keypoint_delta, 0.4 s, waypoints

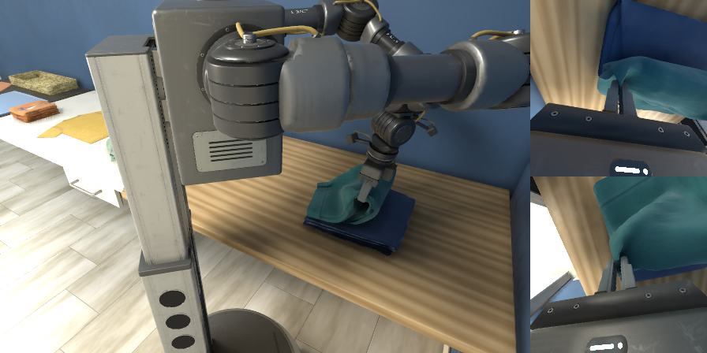R 255 497 700, -14 99 10, 53 -1 85, 10. L 374 497 892, -15 98 10, -53 0 -85, 4. Base. Camera 1460, -1 53 85, 100 1 0

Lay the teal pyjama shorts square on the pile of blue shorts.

R539545476504500502499500495 L539545477503500496503500496 B500500500
